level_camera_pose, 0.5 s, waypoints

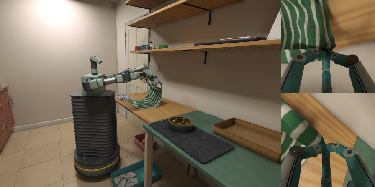R 230 342 1620, 63 74 22, 51 -19 -84, 2, tips 0 -13 142, 7 -1 146, -7 -2 145. L 131 343 1889, 34 94 5, -60 18 78, 2, tips 0 6 146, 10 -6 141, -5 -9 146. Base. Camera 546, 0 24 97, 100 -1 0
R558585655563574522551481416002t500500500i500500500m500500500 L533586722534594505440518578002t500500500i500500500m500500500 B500500500

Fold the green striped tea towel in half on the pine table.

R558585655564574521551481416017t500513493i471489478m528491478 L533585723534594505440518578015t500478485i484510489m526521476
